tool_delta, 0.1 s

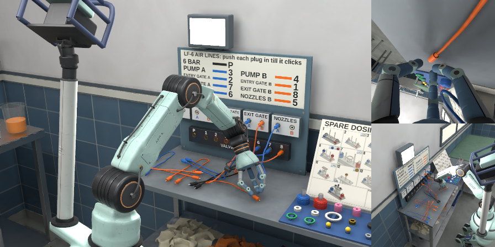R 243 778 1489, 32 82 -48, 87 -5 49, 16, tips 0 -32 146, 6 3 146, -8 5 147. Base. Camera 1677, -1 32 95, 100 3 0

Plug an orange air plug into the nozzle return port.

R504501499500500502499t500500500i500501499m501500499 B500500500
